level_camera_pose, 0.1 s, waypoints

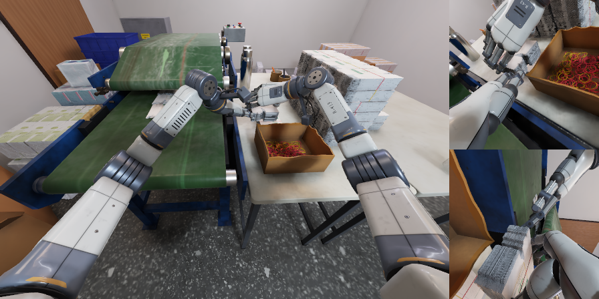R 148 291 555, -3 66 75, -100 0 -4, 96, tips 16 -15 122, 21 107 124, 3 99 126, -13 96 122, -27 95 107. L 39 326 427, 15 98 -10, -51 -1 -86, 30, tips 56 -104 74, 27 -143 96, 5 -154 102, -18 -145 97, -40 -123 85. Camera 376, 0 69 72, 100 0 0
R537573389497566575400500496096t500500500i500500500m500500500r500500500l500500500 L510582357515598490449499414030t500500500i500500500m500500500r500500500l500500500

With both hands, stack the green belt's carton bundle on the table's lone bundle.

R551578397495566575400500494089t503543505i500485504m500484500l500501499 L525587366515598491446500416031i507498497m500501501r500501501
